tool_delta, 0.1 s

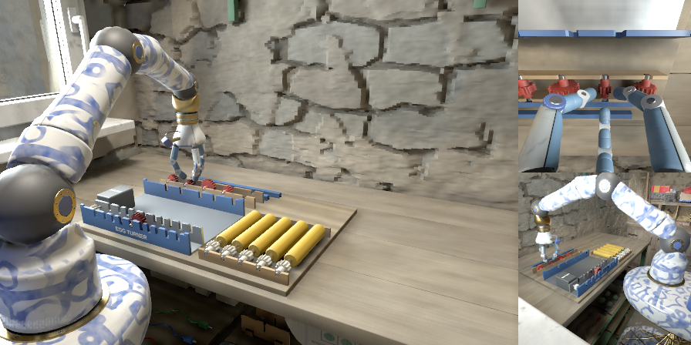R -203 370 1094, 0 100 -1, -49 1 87, 30, tips 0 -23 146, 20 12 147, -20 12 147. Base. Camera 433, -1 32 95, 100 3 0

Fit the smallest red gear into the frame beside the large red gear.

R501500516500500500500t500500501i500500500m500500500 B500500500
